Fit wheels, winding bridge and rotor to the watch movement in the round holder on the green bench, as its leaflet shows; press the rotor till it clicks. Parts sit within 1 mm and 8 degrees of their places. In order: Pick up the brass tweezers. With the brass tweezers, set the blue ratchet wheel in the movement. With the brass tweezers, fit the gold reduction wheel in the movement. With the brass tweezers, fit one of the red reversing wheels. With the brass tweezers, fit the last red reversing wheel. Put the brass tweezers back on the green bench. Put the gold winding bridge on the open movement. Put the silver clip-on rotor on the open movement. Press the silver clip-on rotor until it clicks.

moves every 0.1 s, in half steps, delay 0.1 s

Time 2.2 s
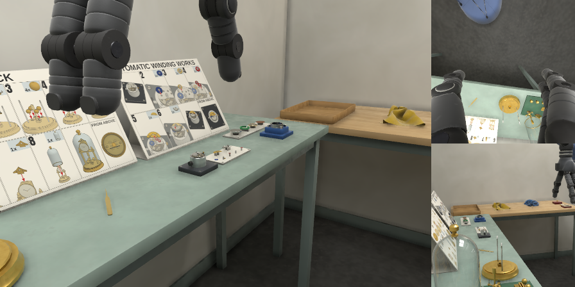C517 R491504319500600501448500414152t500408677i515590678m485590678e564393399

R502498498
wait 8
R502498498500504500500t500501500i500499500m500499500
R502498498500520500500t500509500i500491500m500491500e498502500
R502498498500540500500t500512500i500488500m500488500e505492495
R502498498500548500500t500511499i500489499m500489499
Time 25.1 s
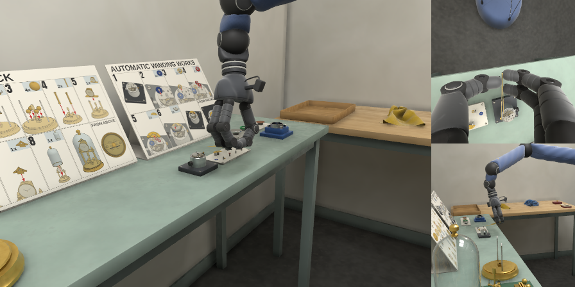C517 R514561445506595471428484433000t500487659i515507660m485510660e611438461

R519540535513496484500
R506536511
R502524500
hold
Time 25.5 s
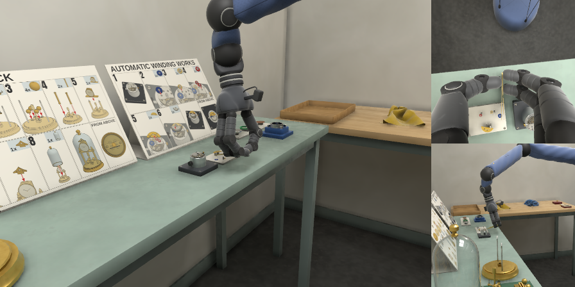C517 R518569452515596476428494431000t500487659i515507660m485510660e606439459

hold
hold
hold
hold
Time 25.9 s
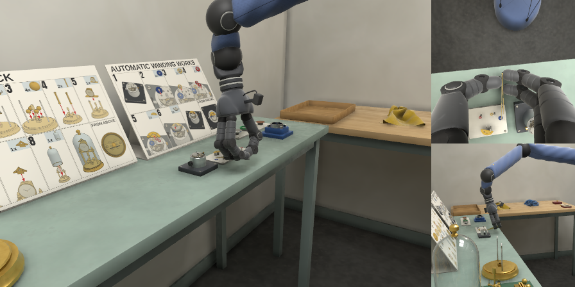C517 R518570452515596477428495430000t500487659i515507660m485510660e605440459

hold
hold
hold
R501496496
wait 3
R504500501
R505504505
R505504505
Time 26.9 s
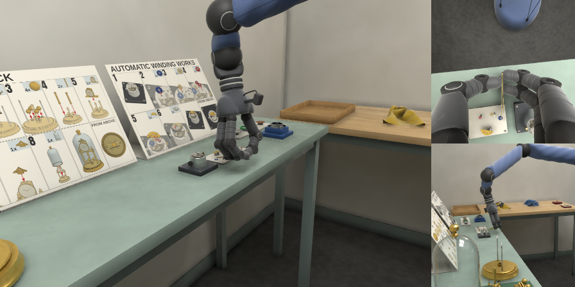C517 R519570452515596477428495430000t500487659i515507660m485510660e605440459

R502502500
hold
R499498496
hold
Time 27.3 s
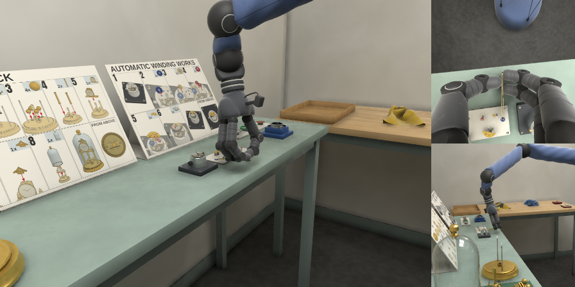C517 R519571453515596477428495430000t500487659i515507660m485510660e606441460

hold
hold
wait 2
R500498498t500503499i500497498m500497498
R500500498t500504498i500496497m500496497
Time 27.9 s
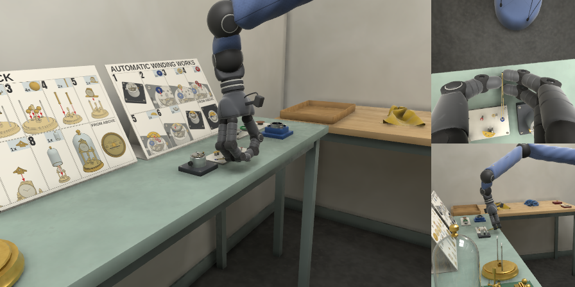C517 R519571453515596477428495430000t500487659i515507660m485510660e605441460

hold
Rt500504498m500496498
R501498496
hold
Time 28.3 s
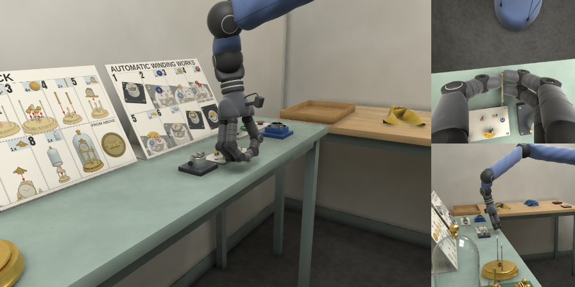C517 R519572453515596477428495430000t500488658i515507660m485509659e605441460

hold
R498498498
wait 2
Rt500505498i500495498
Rt500507497i500494497m500495498
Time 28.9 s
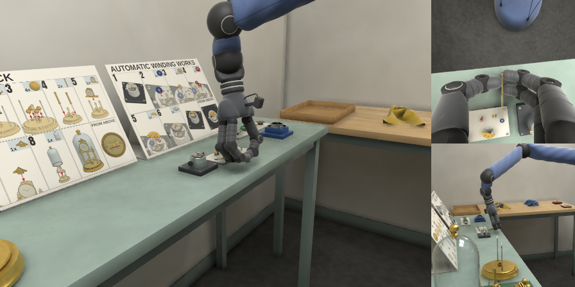C517 R519572453515596477428495430000t500488658i515507660m485509659e605441460

hold
Rt500507496i500493496m500494497
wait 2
R500484498
R497470495
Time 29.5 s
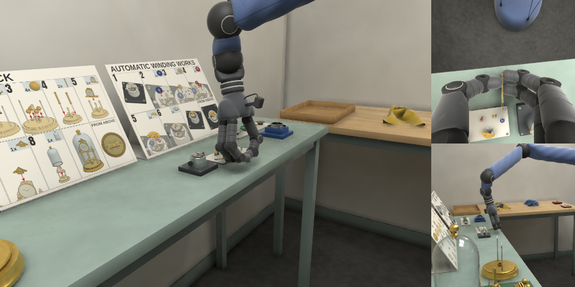C517 R519572453515596477428495430000t500488658i515507660m485509660e605441460

R490454486500502500500
R482446473500506500500e489474490
R466448456498510500500
R451458440498514500500
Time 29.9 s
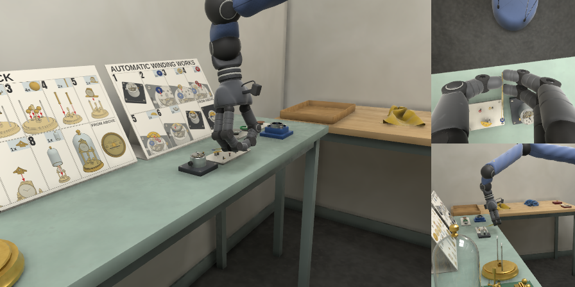C517 R516562449514596477426494433000t500488658i515507660m485509660e606437459

R442474432500518500500
R445486437500518500500
R459504453498512500500
R474516470498508500500e475518494
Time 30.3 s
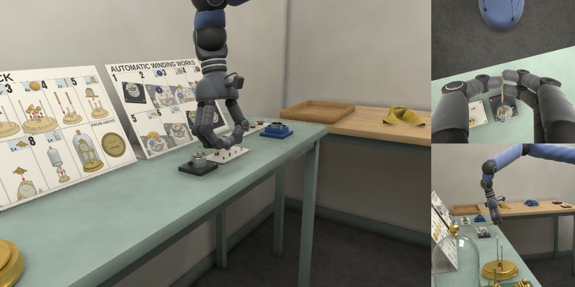C517 R504558436511596475419494442000t500488658i515507660m485509660e600437456

R490514484e488512498
hold
hold
hold
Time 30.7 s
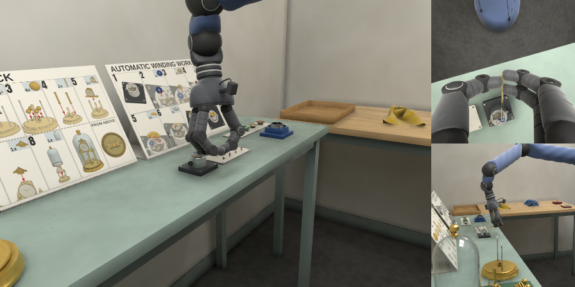C517 R502561434511596474417494444000t500488658i515507660m485509660e597439456

hold
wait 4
R498502498
R498506498
hold
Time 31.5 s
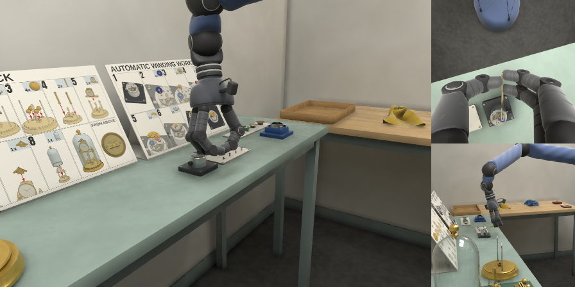C517 R502561434511596474417494444000t500488658i515507660m485509660e596439456

R500500498
R501500496
R501502496
hold
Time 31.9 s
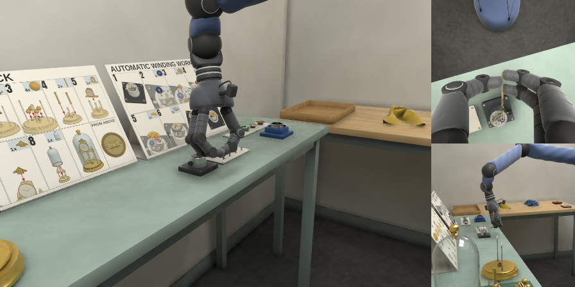C517 R502562434511596474417494444000t500488658i515507660m485509660e596440456

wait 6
Rt500505498i500495497m500496498
Rt500503499i500496498m500497499
Rm500498499
Rt500502499i500497498
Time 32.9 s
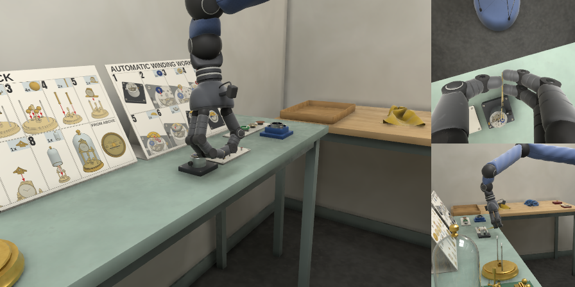C517 R502563434511596474417494444000t500488659i515507660m485509660e596440456

Ri500497498m500498499
Rt500502499
Rt500502499i500498498m500499499
Ri500498499
R501496494m500499500
R503494492t500501500
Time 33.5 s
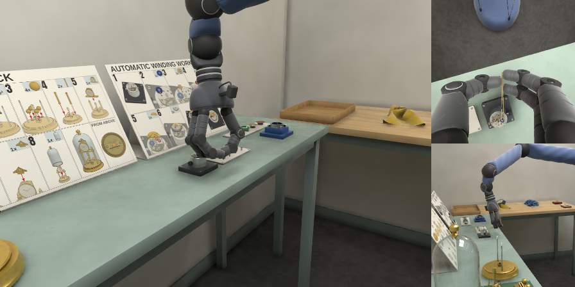C517 R502563434511596474417494444000t500487659i515507660m485510660e596440456

R503494492
hold
Rt500501499
hold
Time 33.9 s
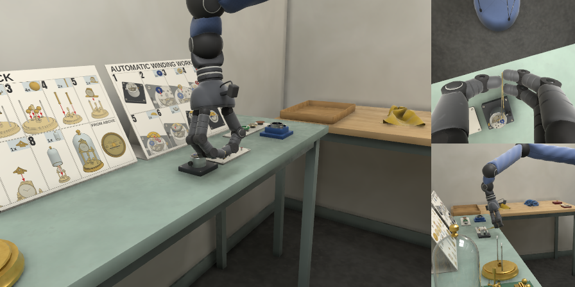C517 R502562433511596474417494444000t500487659i515507660m485510661e597440456

R500496498t500502499m500498499
R502486500
R508476503502498500500t500503499
R522476515502492500500
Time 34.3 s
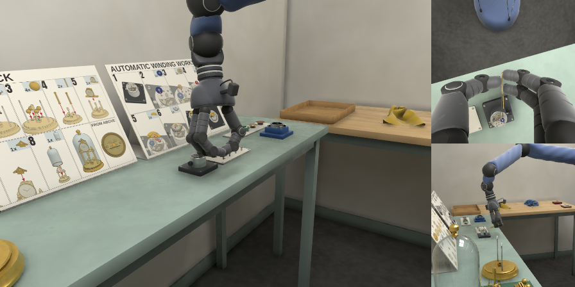C517 R503561434511596474418494444000t500487659i515507660m485510661e597439456

R538482532500486500500
R551494548500482500500
R560504558500478500500e527486506
R566510561500476500500e527486506
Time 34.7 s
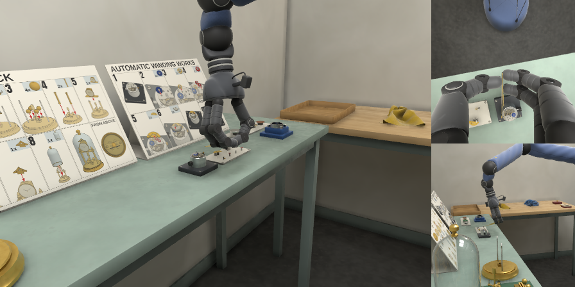C517 R511558442513596476424494435000t500487659i515507660m485510661e603436457

R564512558502476500500e523490506
R555526551502478498500
R544540541502484498500
R527544524502490498500
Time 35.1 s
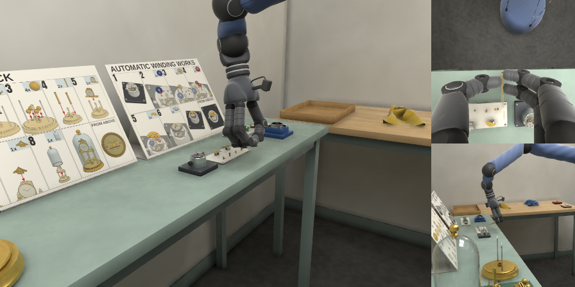C517 R524563454517596478436494423000t500487659i515507660m485510661e609433459

R510536512502494500500
R502520500
R502506498
hold
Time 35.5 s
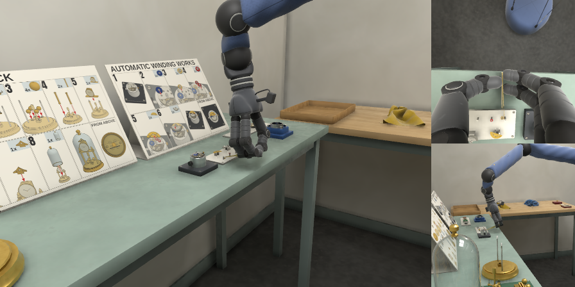C517 R527570457518596479439494421000t500487659i515507660m485510661e609437460

hold
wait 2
R499498496
hold
hold
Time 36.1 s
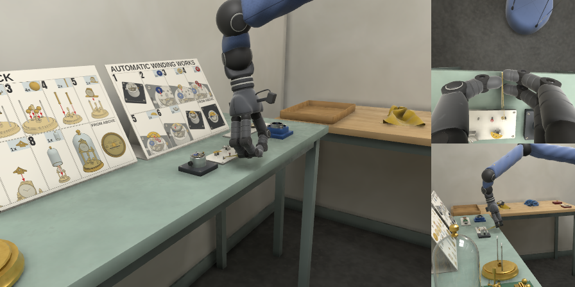C517 R527570457518596479439494421000t500487659i515507660m485510661e610438460

R500496498
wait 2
R500498500
R500500502
R500502500
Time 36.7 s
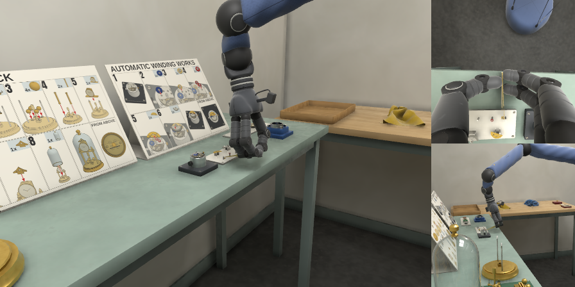C517 R527570458518596479439494421000t500487659i515507660m485510661e610437460

R500502498
hold
hold
hold
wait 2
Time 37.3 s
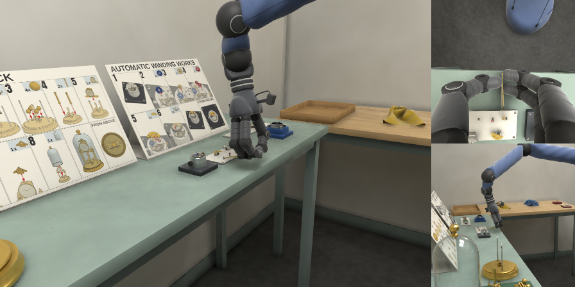C517 R527571458518596479439494421000t500487659i515507660m485510661e609438460

hold
hold
R501498496t500504498i500497498m500496498
hold
R501500496i500496498
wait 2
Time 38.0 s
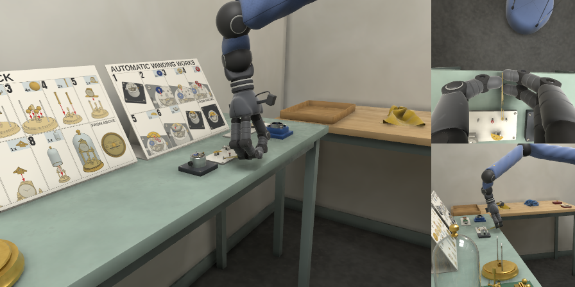C517 R527572458518596479439494421000t500488659i515507660m485509660e609438460

R500498498
hold
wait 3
Rt500506496i500495497m500495497
Rt500507496i500494497m500494497
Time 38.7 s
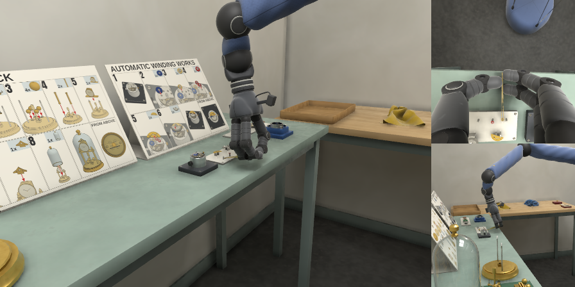C517 R527572458518596479439494421000t500488659i515507660m485509660e609438460

hold
Rm500494497
hold
hold
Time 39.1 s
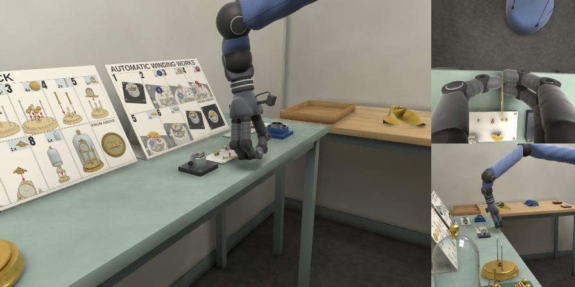C517 R527572458518596479439494421000t500488658i515507660m485509660e609438460

hold
R499486496
R495472495500502500500
R488456488500504500500
